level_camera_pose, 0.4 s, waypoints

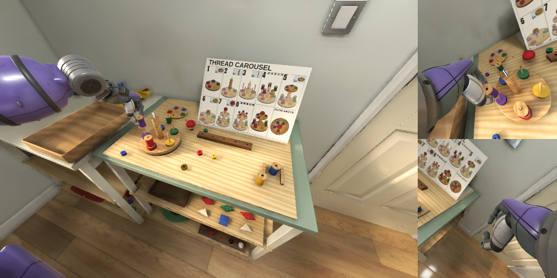R 466 204 199, 0 100 0, 17 0 99, 12, tips 17 28 106, 18 66 108, 6 43 74, -10 40 66. L -267 310 442, 2 100 1, -7 1 -100, 13, tips 15 -28 124, 15 -67 125, 7 -45 63, -10 -43 56. Base. Head 20 43. Camera 436, 0 68 73, 100 0 0
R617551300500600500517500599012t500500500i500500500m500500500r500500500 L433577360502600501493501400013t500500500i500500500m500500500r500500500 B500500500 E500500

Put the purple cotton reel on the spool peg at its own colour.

Ri499500500 L433583360501600501493501400000t500491498i501508498
